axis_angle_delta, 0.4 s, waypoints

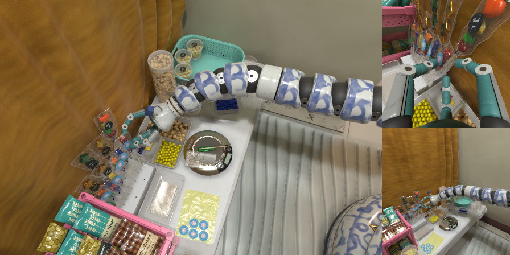R 953 346 430, 31 88 -37, 84 -43 -33, 38, tips 0 -27 147, 24 13 146, -23 14 146. Camera 570 471 1185, 32 -32 -89, -74 -67 -3

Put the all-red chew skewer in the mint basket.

position: -0.2 1.5 0.4; rotation: -0.13 -0.73 0.67 0.2; gripper: 1.4; thumb: 0.0 1.1 0.0; index: -1.0 -0.6 0.0; middle: 1.0 -0.6 0.0
